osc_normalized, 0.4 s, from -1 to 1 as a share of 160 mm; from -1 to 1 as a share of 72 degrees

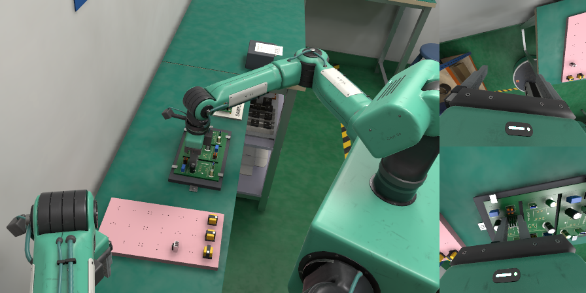R 562 -202 36, 0 -1 -100, 37 -93 1, 22. L 440 376 223, 0 0 -100, 0 -100 0, 110. Camera 109 632 915, 31 -69 -65, -86 -49 11

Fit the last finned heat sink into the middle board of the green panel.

[-0.020, 0.047, 0.186, 0.000, 0.000, 0.000, 0.60, 0.000, 0.000, 0.000, 0.000, 0.000, 0.000, -1.00]
